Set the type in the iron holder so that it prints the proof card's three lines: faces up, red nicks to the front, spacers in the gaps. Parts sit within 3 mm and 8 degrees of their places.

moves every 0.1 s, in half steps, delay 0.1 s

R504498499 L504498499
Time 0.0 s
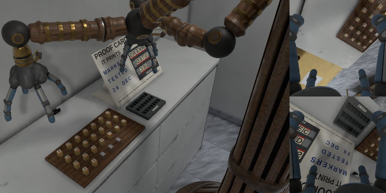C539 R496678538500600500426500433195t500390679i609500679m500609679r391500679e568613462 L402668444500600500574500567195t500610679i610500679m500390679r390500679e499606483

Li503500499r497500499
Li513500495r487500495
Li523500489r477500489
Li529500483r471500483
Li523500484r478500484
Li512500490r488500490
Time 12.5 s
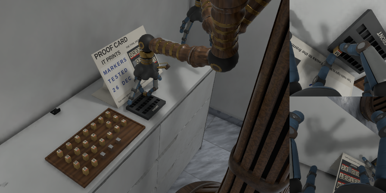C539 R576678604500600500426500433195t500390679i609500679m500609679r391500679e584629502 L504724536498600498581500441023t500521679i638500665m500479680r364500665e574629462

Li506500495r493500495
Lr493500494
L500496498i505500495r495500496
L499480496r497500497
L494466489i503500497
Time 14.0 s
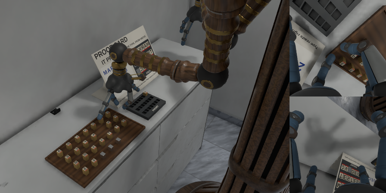C539 R576678604500600500426500433195t500390679i609500679m500609679r391500679e584630502 L472718500499600499581500441025t500523679i637500665m500477679r354500657e563637448

L427500414
L427498416i505500496
L429498416i505500496
L432498417i505500496e443512454
L442498427i504500496e446510453
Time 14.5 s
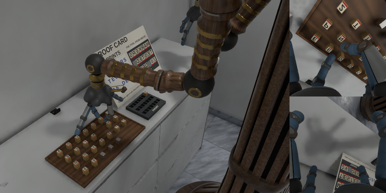C539 R576678604500600500426500433195t500390679i609500679m500609679r391500679e584630502 L451718477500600499581500441026t500523679i642500661m500477679r354500657e550640439

L454500439i503500497
L458500449
L458498451502500502500
L455496445
L452498442
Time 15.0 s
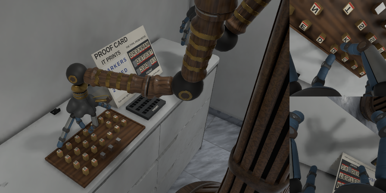C539 R576678604500600500426500433195t500390679i609500679m500609679r391500679e584630502 L437718461500600500581500441026t500523679i646500658m500477679r354500657e540641436

L443498435e455478565
L435498427e439466587
L437498426e429462576
L442498431e427470542
L452502442498500502500
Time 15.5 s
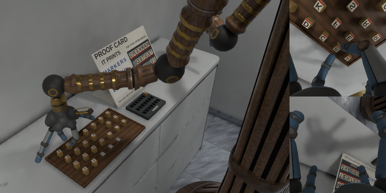C539 R575678604500600500426500433195t500390679i609500679m500609679r391500679e584630502 L421718442501600501581500441026t500523679i646500657m500477679r354500657e525634452

L468508457
L483508477
L495502493
hold
hold
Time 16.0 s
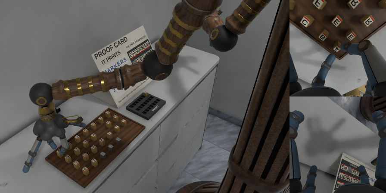C539 R575678604500600500426500433195t500390679i609500679m500609679r391500679e584630502 L413720434500600501581500441026t500523679i646500657m500477679r354500658e515631453

hold
hold
L504498499
L506498501
hold
L504496501
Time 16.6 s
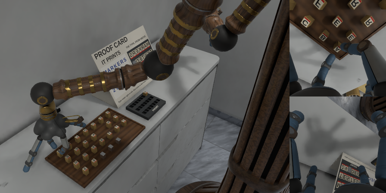C539 R575678604500600500426500433195t500390679i609500679m500609679r391500679e584630502 L414720435500600500581500441026t500523679i646500657m500477679r354500657e516631453

hold
hold
L504510499
L504520499
L504520499
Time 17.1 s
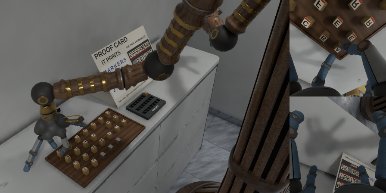C539 R575678604500600500426500433195t500390679i609500679m500609679r391500679e584630502 L414721435500600500581500441026t500523679i646500657m500477679r354500658e516632453

L504512499500500500500
L504504499
hold
L502498500t500496500m500503500
Lt500494500m500505500
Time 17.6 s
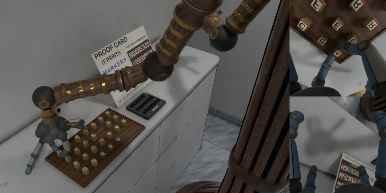C539 R575678604500600500426500433195t500390679i609500679m500609679r391500679e584630502 L414724435500600500581500441025t500522679i646500657m500477679r354500658e515632452

Lt500494500m500505500
Lt500498499m500501499
L504494499t500498498i497500503m500503498r503500503
L504480499i495500505r505500505
L507464503t500497499i494500505m500504499r506500505
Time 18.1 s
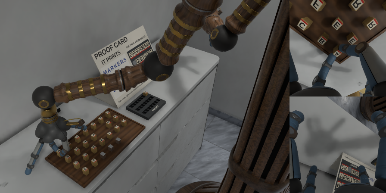C539 R575678604500600500426500433195t500390679i609500679m500609679r391500679e584630502 L414723435500600500581500441017t500517679i645500658m500480679r355500659e515632452

L522452522i497500502r504500503e523500516
L541452543e545508512
L559470564i503500497m500504498r503500502e565526476
L571490576e571538432
L576498579e559536403
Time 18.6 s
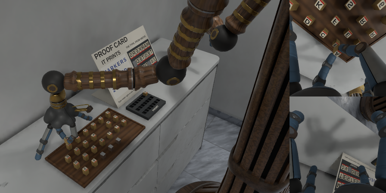C539 R576678604500600500426500433195t500390679i609500679m500609679r391500679e584630502 L424714446499600500581501441017t500517679i635500666m500481679r362500664e527635451

L576500579e542528397
L578502579
L578502581
L577502583
L576502581
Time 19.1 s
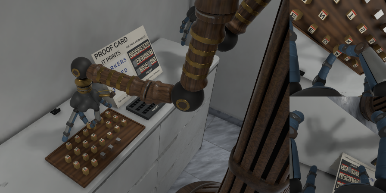C539 R575678604500600500426500433195t500390679i609500679m500609679r391500679e584630502 L444714468499600499581501441017t500517679i635500667m500481679r363500665e538642424

L578500581
L578498581
L576500581
L576500581
L576498581
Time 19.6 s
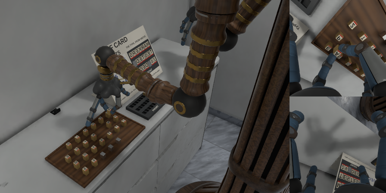C539 R576678604500600500426500433195t500390679i609500679m500609679r391500679e584630502 L464714491499600500581500441017t500517679i635500667m500481679r363500665e539643417

L576498579
L574500580
L574500582
L574498582
L574498578
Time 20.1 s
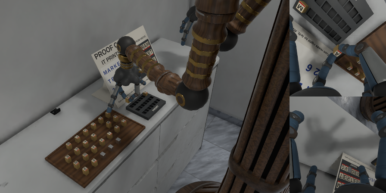C539 R576678604500600500426500433195t500390679i609500679m500609679r391500679e584630502 L484714514500600500581500441017t500517679i635500667m500481679r363500665e542643425

L571498574e529490558
L563502567
L548508550
L528512529
L514506512
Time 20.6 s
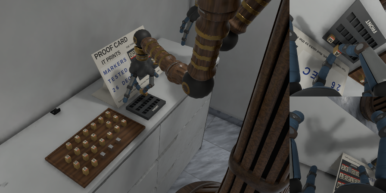C539 R576678604500600500426500433195t500390679i609500679m500609679r391500679e584629502 L500715531500600500581500441017t500517679i635500667m500481679r363500665e549640438

L504500501
hold
hold
hold
L502500498
hold
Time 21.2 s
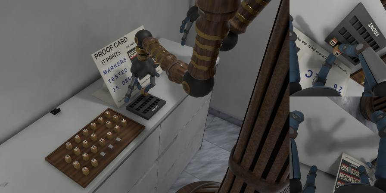C539 R576678604500600500426500433195t500390679i609500679m500609679r391500679e584629502 L501716533500600500581500441017t500517679i635500667m500481679r363500665e549640440

L501500496
hold
hold
hold
L502510498
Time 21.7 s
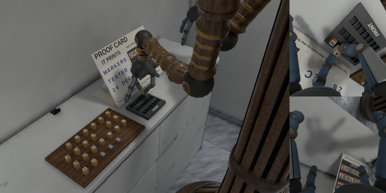C539 R576678604500600500426500433195t500390679i609500679m500609679r391500679e584629502 L501716532500600500581500441017t500517679i635500667m500481679r363500665e549640439

L502522498
L502522498
L502518498
L502514498
L502512498
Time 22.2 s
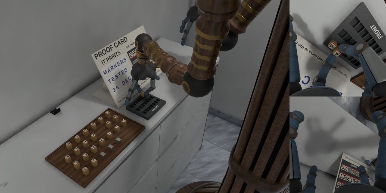C539 R576678604500600500426500433195t500390679i609500679m500609679r391500679e584629502 L501721532500600500581500441017t500517679i635500667m500481679r363500665e549640440

hold
hold
hold
hold
hold
L500498498
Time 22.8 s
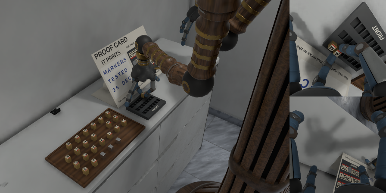C539 R576678604500600500426500433195t500390679i609500679m500609679r391500679e584629502 L501723532500600500581500441017t500517679i635500667m500481679r363500665e549640440

hold
hold
hold
L502504498
L501508496t500498499i505500496m500503499
L500506498t500499500i502500499m500501500
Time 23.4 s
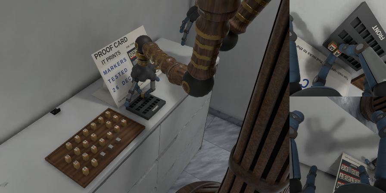C539 R576678604500600500426500433195t500390679i609500679m500609679r391500679e584629502 L501723532500600500581500441017t500517679i635500667m500481679r363500665e549640440

L500502498t500501500i501500500m500499500
Lt500501500m500499500
Lt500502500i499500501m500498500
Lt500503500m500497500
Lt500504500i501500499r499500499
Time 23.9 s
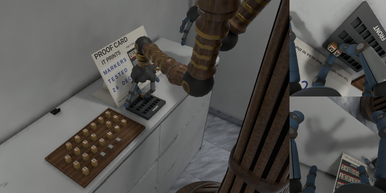C539 R576678604500600500426500433195t500390679i609500679m500609679r391500679e584629502 L501724532500600500581500441020t500519679i635500667m500479679r363500665e549640440

Li506500495m500499500r495500496
Li508500493r493500495
Li508500493r493500495
L502496498t500500499i506500495r496500497
L502482498
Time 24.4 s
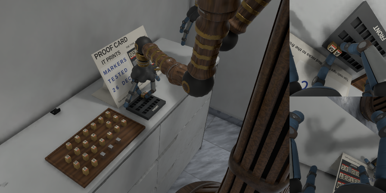C539 R576678604500600500426500433195t500390679i609500679m500609679r391500679e584629502 L501724532500600500581500441026t500523679i642500661m500477679r356500659e549640440

L499468492r499500499
L481468465
L464476436
L452488415
L446496406i500500499
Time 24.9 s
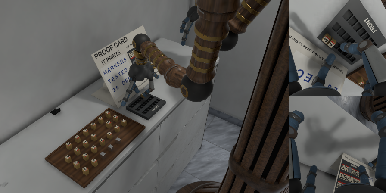C539 R576678604500600500426500433195t500390679i609500679m500609679r391500679e584629502 L497718526500600500581501441025t500523678i646500658m500477679r355500659e546642432

L445500402r498500498
L447500404i501500499
L448500406e471500432
L446500406e471496434
L448498408e476494437
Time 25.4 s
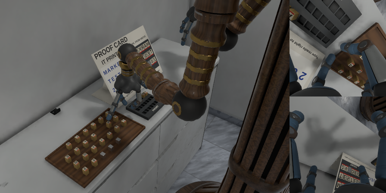C539 R576678604500600500426500433195t500390679i609500679m500609679r391500679e584630502 L482718500500600500581500441025t500523678i646500657m500477679r356500659e537643410

L448498406e481492441
L448500406e483490444
L448500406e486488448
L448498408e489488451
L448498408e492488455
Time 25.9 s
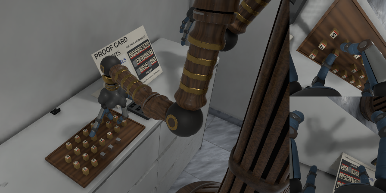C539 R575678604500600500426500433195t500390679i609500679m500609679r391500679e584629503 L467718474500600500581500441025t500523678i646500657m500477679r356500659e532640392

L450498408e492488459
L448498408e493488461
L448498408e491488465
L450498408e492488467
L453500413e491488471
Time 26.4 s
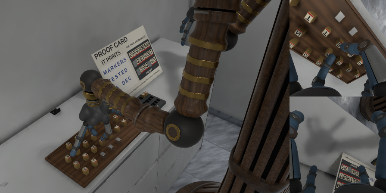C539 R575678604500600500426500433195t500390679i609500679m500609679r391500679e584630503 L452718449500600500581500441025t500523678i646500657m500477679r356500659e530636379

L457502421e489488476
L469506445e491492485
L483510464e493496493
L495506485
L501500496
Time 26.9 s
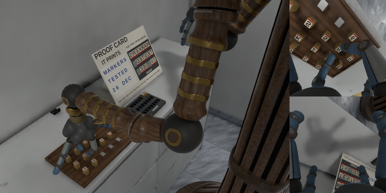C539 R575678604500600500426500433195t500390679i609500679m500609679r391500679e584629503 L442719431500600501581500441025t500523678i646500657m500477679r356500659e527633373

hold
hold
hold
hold
L504498501
hold
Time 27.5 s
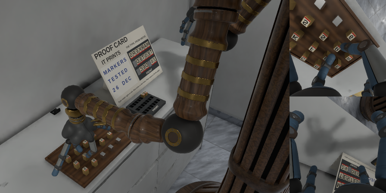C539 R575678604500600500426500433195t500390679i609500679m500609679r391500679e584629503 L441720430500600500581500441025t500523678i646500657m500477679r356500659e528633373

L504498501
hold
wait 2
L504500499502500500500
L506502499504500497500
L506510497
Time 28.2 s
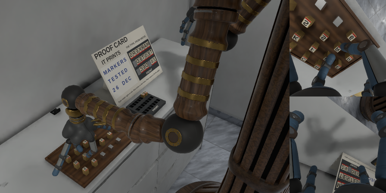C539 R575678604500600500426500433195t500390679i609500679m500609679r391500679e584629503 L442720430500600501581500441025t500523678i646500657m500477679r356500659e528633373

L504516499
L504516499
L504512499
L502506500
hold
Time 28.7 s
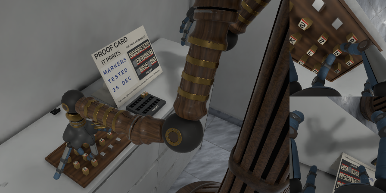C539 R575678604500600500426500433195t500390679i609500679m500609679r391500679e584629503 L442724430501600502581500441025t500523678i646500657m500477679r356500659e528634374

hold
Lt500498500m500504499r498500498
Lt500496500m500506499
Lm500506500
Lt500496500
Lt500499499i499500501m500502498r498500498
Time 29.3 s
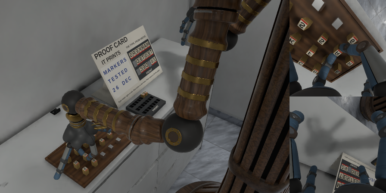C539 R575678604500600500426500433195t500390679i609500679m500609679r391500679e584629503 L442724430501600502581500441018t500520679i646500657m500482679r357500660e528634374

Li496500504m500502498r500500499
L504496499i494500505r501500500
L504480499t500497499i495500504m500504499
L505464503r498500498
L514454522i497500502
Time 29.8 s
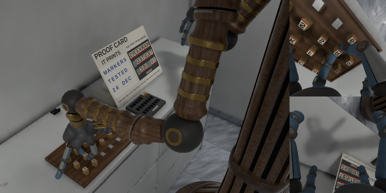C539 R575678604500600500426500433195t500390679i609500679m500609679r391500679e584629503 L442723430501600502581500441017t500519678i640500662m500482679r362500665e528633373

L529452545
L542468570e504508520
L550488584e502512532
L554498592e503516540
L556500591e506516544
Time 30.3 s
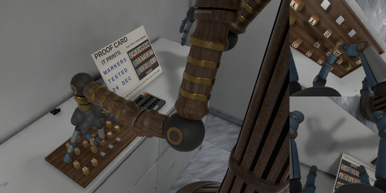C539 R576678604500600500426500433195t500390679i609500679m500609679r391500679e584629503 L450714444501600502581500441017t500519679i638500664m500482679r363500666e530635376

L555498589e507516548
L556496591e506516552
L554498592502500500500e506516556
L556498591e509514559
L555498589e512514563
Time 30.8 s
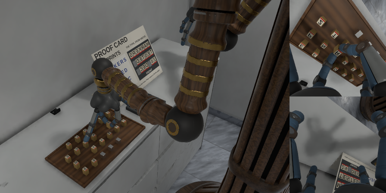C539 R575678604500600500426500433195t500390679i609500679m500609679r391500679e584630502 L464714470501600502581500441017t500519679i638500664m500482679r363500666e531639388

L553498590e515514568
L553498590e518512572
L556498591e520510576
L556498591e525508579
L553498590e530506582
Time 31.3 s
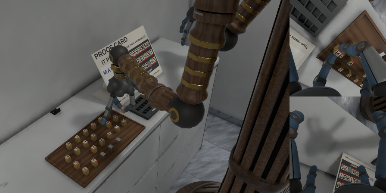C539 R575678604500600500426500433195t500390679i609500679m500609679r391500679e584630502 L479714495501600502581500441017t500519679i638500664m500482679r363500666e536642406

L553498590
L555498587
L552500584
L545502575
L533506555
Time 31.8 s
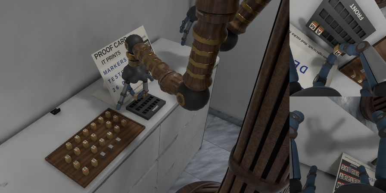C539 R576678604500600500426500433195t500390679i609500679m500609679r391500679e584630502 L493714520501600502581500441017t500519679i638500664m500482679r363500666e544642427

L522512532
L510508512
hold
hold
hold
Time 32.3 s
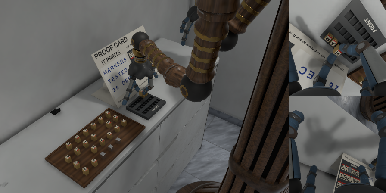C539 R576678604500600500426500433195t500390679i609500679m500609679r391500679e584630502 L498716529501600502581500441017t500519679i638500664m500482679r363500666e547641435

hold
hold
L500500498
L499500496
hold
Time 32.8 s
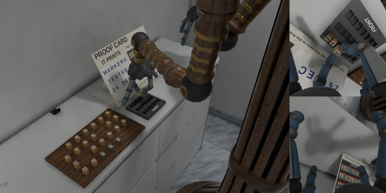C539 R576678604500600500426500433195t500390679i609500679m500609679r391500679e584630502 L498716529501600502581500441017t500519679i638500664m500482679r363500666e547641434

hold
hold
L500510498
L500520498
L500520500
L502518500
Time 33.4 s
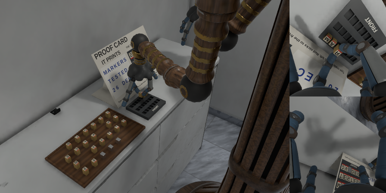C539 R576678604500600500426500433195t500390679i609500679m500609679r391500679e584630502 L498719528501600502581500441017t500519679i638500664m500482679r363500666e547641435

L502514498
L500510498
L502506498
hold
hold
